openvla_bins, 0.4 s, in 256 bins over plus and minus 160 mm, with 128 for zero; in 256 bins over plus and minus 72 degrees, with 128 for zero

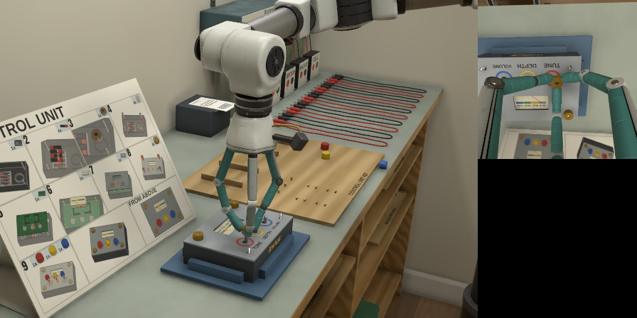R 13 115 1121, -4 93 37, -83 18 -53, 12, tips 0 -13 199, 12 6 199, -11 5 199. Base. Camera 616, 5 -93 -37

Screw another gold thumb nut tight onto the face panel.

128 130 122 128 124 126 0 128 128 128 129 128 129 129 129 129 128 128 128
